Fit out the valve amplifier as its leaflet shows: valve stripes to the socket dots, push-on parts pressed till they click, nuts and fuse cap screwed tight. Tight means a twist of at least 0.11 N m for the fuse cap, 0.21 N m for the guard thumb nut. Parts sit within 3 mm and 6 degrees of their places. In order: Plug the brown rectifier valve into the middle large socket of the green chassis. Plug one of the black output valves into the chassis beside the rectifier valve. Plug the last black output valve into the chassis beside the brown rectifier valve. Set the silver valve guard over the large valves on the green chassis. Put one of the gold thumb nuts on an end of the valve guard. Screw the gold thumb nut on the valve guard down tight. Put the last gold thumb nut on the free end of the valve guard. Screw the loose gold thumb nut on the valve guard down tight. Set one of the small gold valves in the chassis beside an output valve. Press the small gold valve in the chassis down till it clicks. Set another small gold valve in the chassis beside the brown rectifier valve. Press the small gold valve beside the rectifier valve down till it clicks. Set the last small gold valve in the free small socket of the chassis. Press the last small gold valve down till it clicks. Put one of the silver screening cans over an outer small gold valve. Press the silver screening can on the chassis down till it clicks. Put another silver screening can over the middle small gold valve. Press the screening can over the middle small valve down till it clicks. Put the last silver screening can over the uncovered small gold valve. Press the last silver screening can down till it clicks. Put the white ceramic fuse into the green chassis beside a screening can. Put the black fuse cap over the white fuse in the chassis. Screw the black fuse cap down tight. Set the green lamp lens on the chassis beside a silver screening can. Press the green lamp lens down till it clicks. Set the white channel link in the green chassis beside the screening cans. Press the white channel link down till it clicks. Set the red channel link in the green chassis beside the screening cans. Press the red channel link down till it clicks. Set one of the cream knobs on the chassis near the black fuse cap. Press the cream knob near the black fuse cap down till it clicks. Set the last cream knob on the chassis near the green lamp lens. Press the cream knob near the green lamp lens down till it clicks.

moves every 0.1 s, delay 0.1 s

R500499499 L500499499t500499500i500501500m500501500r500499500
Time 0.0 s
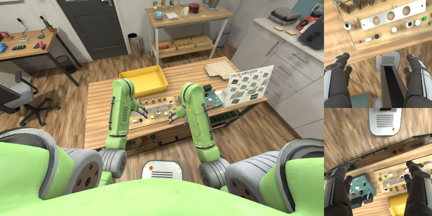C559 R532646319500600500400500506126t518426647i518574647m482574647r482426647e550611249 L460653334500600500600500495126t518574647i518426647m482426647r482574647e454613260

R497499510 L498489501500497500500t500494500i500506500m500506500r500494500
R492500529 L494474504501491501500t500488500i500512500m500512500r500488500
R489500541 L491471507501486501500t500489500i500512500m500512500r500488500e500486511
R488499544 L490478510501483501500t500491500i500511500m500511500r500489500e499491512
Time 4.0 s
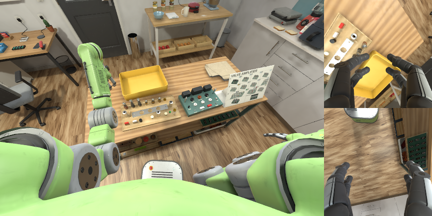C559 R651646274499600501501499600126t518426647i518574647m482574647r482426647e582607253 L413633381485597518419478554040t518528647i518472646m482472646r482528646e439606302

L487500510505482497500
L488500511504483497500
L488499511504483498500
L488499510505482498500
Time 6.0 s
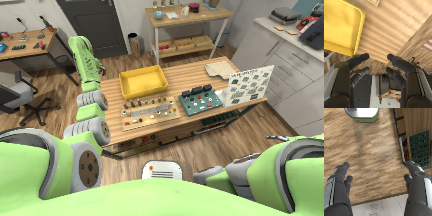C559 R652646272500600500502500600126t518426647i518574647m482574647r482426647e582607252 L390633404479594526423500436040t518528647i518472646m482472646r482528646e428597318

hold
hold
hold
R500499498 L500499498
hold
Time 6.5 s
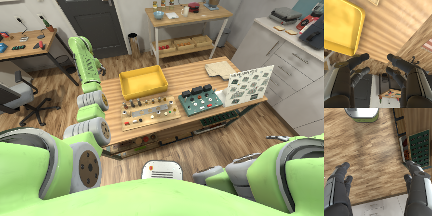C559 R652646272500600500502500600126t518426647i518574647m482574647r482426647e582607252 L389633404478594527423500436040t518528647i518472646m482472646r482528646e428597318

hold
L500499498
B500497502
R499500499 B502491505
B504481511
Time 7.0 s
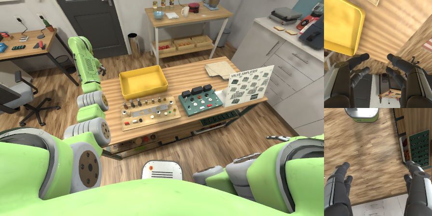C559 R652645272500600500502500600126t518426647i518574647m482574647r482426647e582607252 L390632404478594527423500436040t518528647i518472646m482472646r482528646e428598318

B505472516
B507463522
B509456526
B511450529
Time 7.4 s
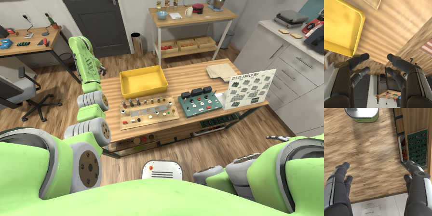C559 R653645272501600500502500600126t518426647i518574647m482574647r482426647e584607252 L391633404479594527423500436040t518528647i518472646m482472646r482528646e430598318

B511445532
B512441535
B513440536
B513439535
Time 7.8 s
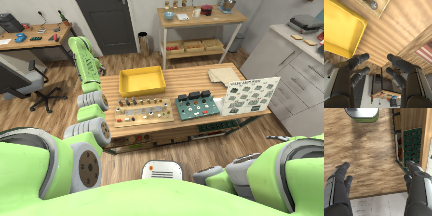C559 R652645272500600500502500600126t518426647i518574647m482574647r482426647e582607252 L390633404478594526423500436040t518528647i518472646m482472646r482528646e428598318

B513440535
B512443534
B511447532
B510451528
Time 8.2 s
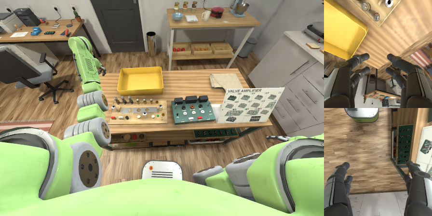C559 R652646272500600500502500600126t518426647i518574647m482574647r482426647e581607252 L389632404478594527423500436040t518528647i518472646m482472646r482528646e427598318

B508458524
B506466520
B505475516
B504483510
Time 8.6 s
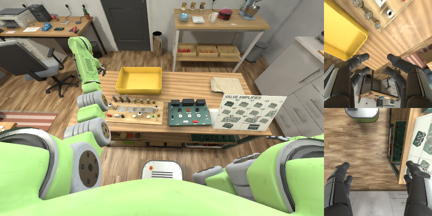C559 R651646272500600500502500600126t518426647i518574647m482574647r482426647e580607252 L389632404478594527423500436040t518528647i518472646m482472646r482528646e426598318

hold
hold
hold
hold
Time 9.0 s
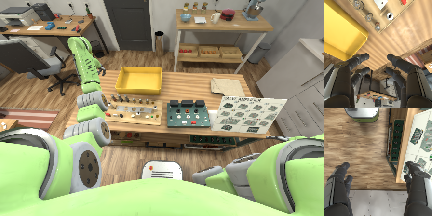C559 R651646272500600500502500600126t518426647i518574647m482574647r482426647e580607252 L389632404478594526423500436040t518528647i518472646m482472646r482528646e426598318

hold
hold
hold
R501503499 L501502499
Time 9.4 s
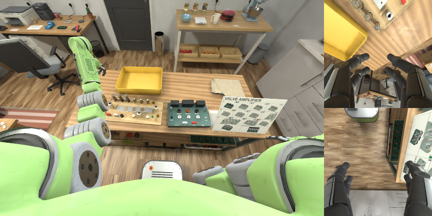C559 R652645272500600500502500600126t518426647i518574647m482574647r482426647e582607252 L390632404478594527423500436040t518528647i518472646m482472646r482528646e428598318

R499507499e500508500 L499507498e500507501
R498513499e500514500 L498514498e500514501
R498519499e500520500 L498519499e500519501
R500523499e500523501 L500523499e500521500
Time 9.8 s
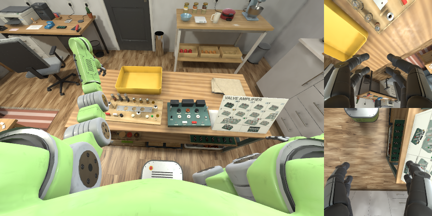C559 R652646272500600500502500600126t518426647i518574647m482574647r482426647e581608252 L389633404478594527423500436040t518528647i518472646m482472646r482528646e428598318

R501525499e500524500 L501525499e501522500
R501523499e500523500 L500523499e500521500
R500522499e500522500 L500520499e500521501
R499520499e500522501 L500519498e500521501
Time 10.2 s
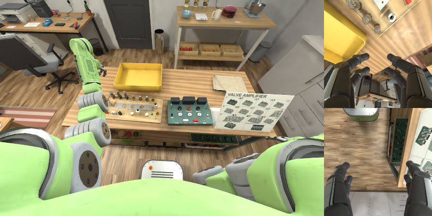C559 R652647272500600500502500600126t518426647i518574647m482574647r482426647e581608252 L390634404478594526423500436040t518528647i518472646m482472646r482528646e428598318

R499520499e500521501 L499519498e500521501
R500520499e500521501 L499521499e500521501
R500522499e500523500 L500522499e500521501
R500522499e500523500 L500522499e500521500
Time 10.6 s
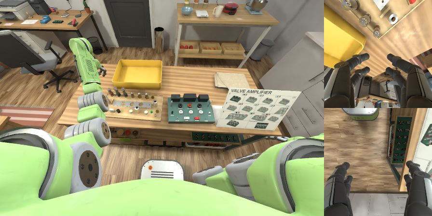C559 R652647272500600500502500600126t518426647i518574647m482574647r482426647e582608252 L389634404478594527423500436040t518528647i518472646m482472646r482528646e428598318

R500521499e500521500 L500520499e500521501
R500521499e500522500 L500521499e500521501
R499521499e500522500 L500521498e500521500
R499520499e500521500 L500520498e500520500
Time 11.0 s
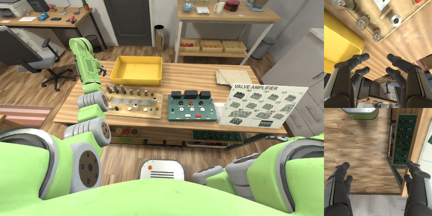C559 R652647272500600500502500600126t518426647i518574647m482574647r482426647e582608252 L390634404478594527423500436040t518528647i518472646m482472646r482528646e428598318

R500519499e500520500 L500518499e500519501
R500518499e501519501 L500517499e500519501
R500513499e501516501 L500513499e500517502
R500507499 L500507499e500510502
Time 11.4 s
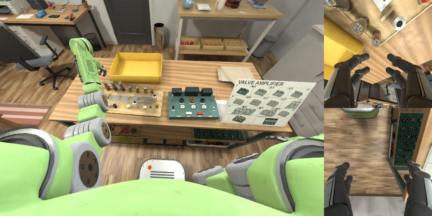C559 R652647272500600500502500600126t518426647i518574647m482574647r482426647e582608252 L390634404478594527423500436040t518528647i518472646m482472646r482528646e428598318

L500502499
R500500499
hold
hold
